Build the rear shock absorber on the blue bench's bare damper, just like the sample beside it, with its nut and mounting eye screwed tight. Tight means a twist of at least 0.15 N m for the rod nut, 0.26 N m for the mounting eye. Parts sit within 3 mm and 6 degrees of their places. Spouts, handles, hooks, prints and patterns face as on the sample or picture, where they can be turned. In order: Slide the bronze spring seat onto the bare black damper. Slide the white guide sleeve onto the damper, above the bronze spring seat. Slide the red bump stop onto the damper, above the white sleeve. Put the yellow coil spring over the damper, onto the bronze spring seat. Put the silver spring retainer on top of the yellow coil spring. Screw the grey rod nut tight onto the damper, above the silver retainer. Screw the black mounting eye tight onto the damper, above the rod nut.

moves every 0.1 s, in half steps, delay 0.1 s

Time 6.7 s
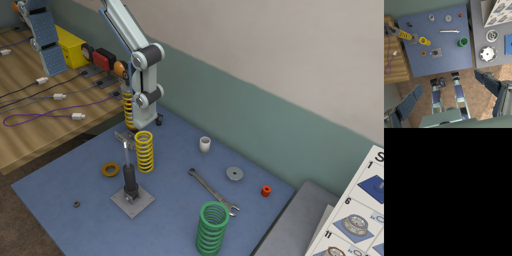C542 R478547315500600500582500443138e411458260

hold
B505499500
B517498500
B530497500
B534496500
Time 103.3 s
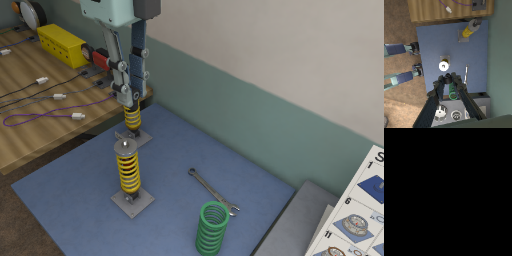C542 R481565344500600500547500588023e438463275

R485544493500464500500
R484544497500462500500
R486542498500464500500
R488534498500472500500
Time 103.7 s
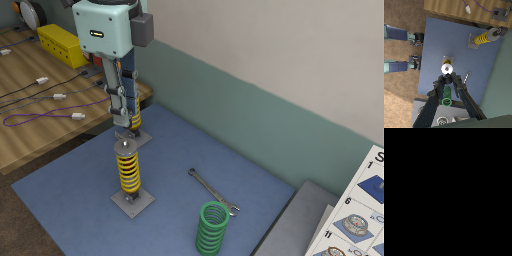C542 R477575343500600500520501598023e440464275

R490524499500480500500
R494512501500490500500
hold
hold
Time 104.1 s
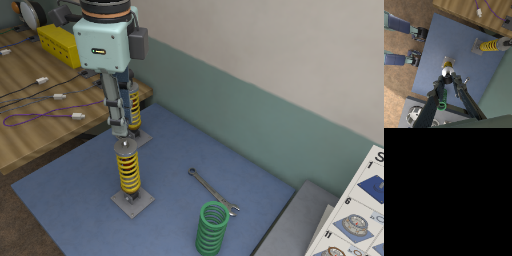C542 R476579343500600499508501600023e442465275

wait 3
R501502498
R501506498
R500510500
R500512500
R500512500
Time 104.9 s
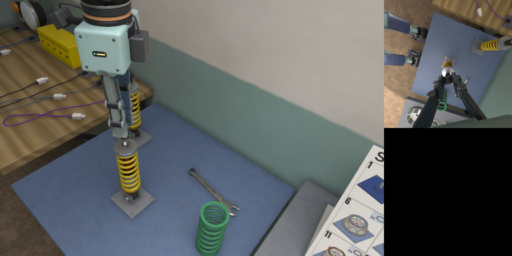C542 R476581343500600499508501600023e442465276

R500510500502498501500
R500510500
R500510500500500500500
R500508500
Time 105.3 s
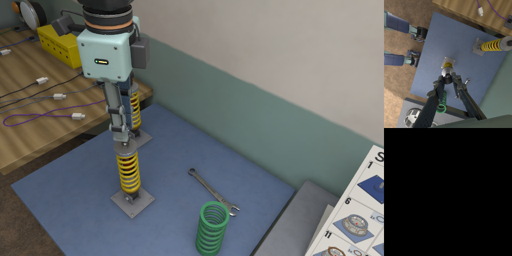C542 R476583343499600500507500600023e444466276

hold
hold
hold
R503502500
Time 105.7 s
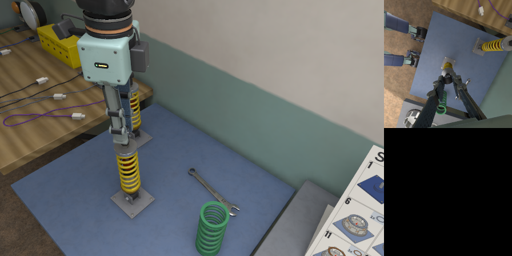C542 R476584343499600500508500600023e444466277

R503504500
R500500500
R501500498
hold
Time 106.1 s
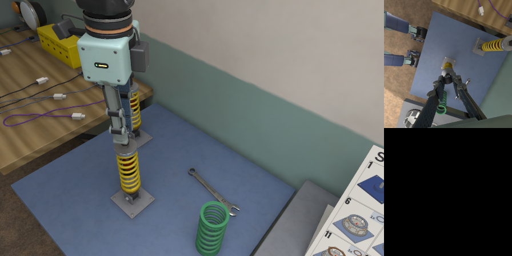C542 R476584343499600500508500600023e444466277

hold
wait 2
R503500500500544500500
R503500500500588500500
R503500500500606500500
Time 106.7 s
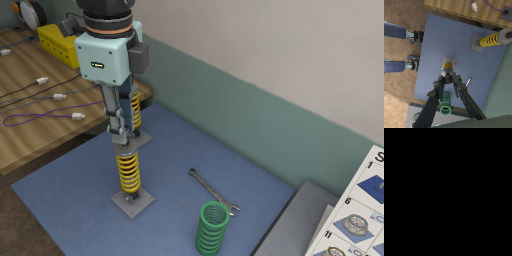C542 R476584343499600500528500596023e444466277

R503500500498606499500
R503500500498606499500
R501500498500606500500
R501500498498608499500
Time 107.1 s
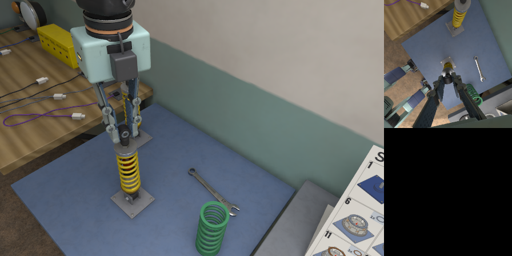C542 R476584343499600500588501548023e440465280

R501500498498608499500
R501500498500606500500
R501500498500604500500
R501500498497604500500
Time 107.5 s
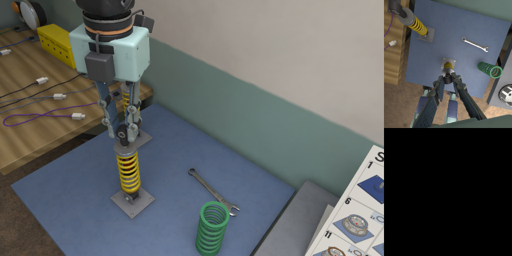C542 R476584343499600501596501471023e437465282

R501500498497606500500
R501500498500606500500
R501502498500604500500
R501502498499606502500
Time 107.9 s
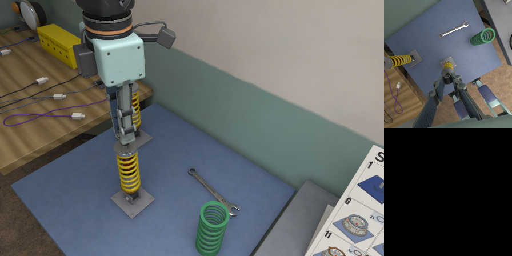C542 R476585343500600500547501412023e434464284

R501502498499606502500
R501502498499606502500
R501502498500606500500
R501502498500604500500
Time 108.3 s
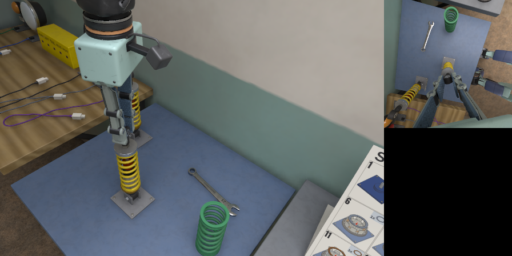C542 R476585343499600500471500404023e432464286

R503502500499606502500
R503502500499606502500
R503502500499606502500
R503502500497606500500e498502506
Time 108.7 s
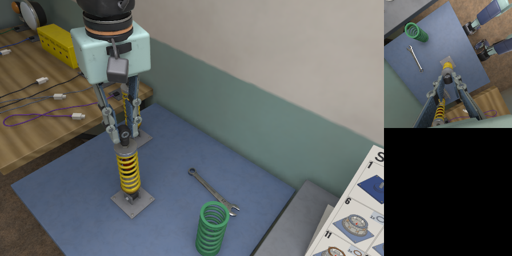C542 R476585343499600501412500452023e429464288

R503502500497600500500
R503502500500562500500
R503502500500522500500
hold
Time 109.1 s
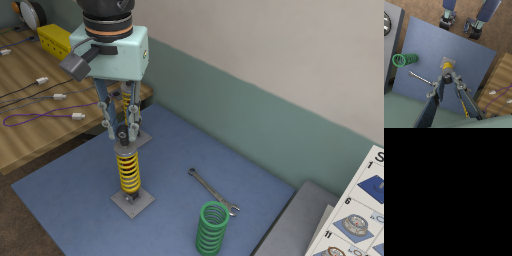C542 R476585343499600500400499508023e428464289

hold
R500500500500500500500
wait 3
R500500500500498500516
hold
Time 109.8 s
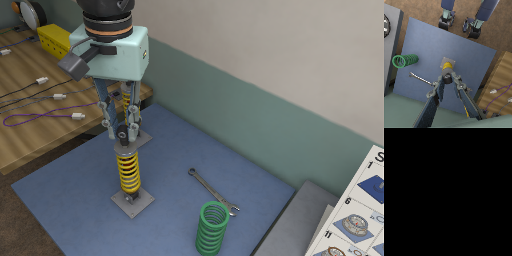C542 R476585343499600500400499509023e428464289

R500500500500500500500
hold
R500500500500496500500
R500502500500464500500
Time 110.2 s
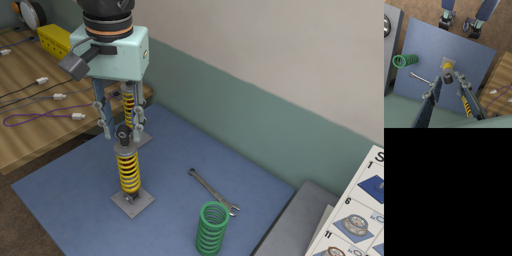C542 R476585343499600500400499509039e428464289

R503502500500422500500
R503502500500400500500
R500500500500396500500
R500500500500394500500
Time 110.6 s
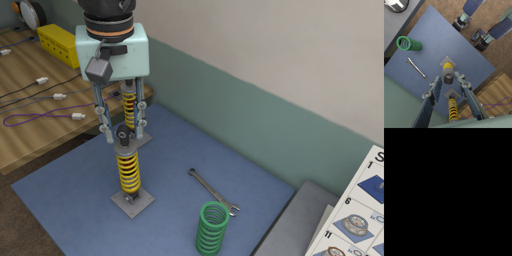C542 R476585343499600500408499462039e430464288

R500500500500396500500
R500500500500394500500
R500500500502396501500
R500500500502394501500
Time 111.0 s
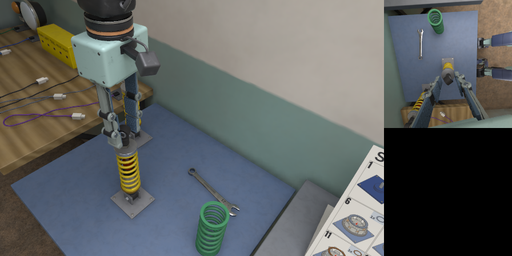C542 R476585343500600500462500408039e432464286

R500500500500394500500
R500500500500394500500
R500500500500394500500
R500500500500394500500
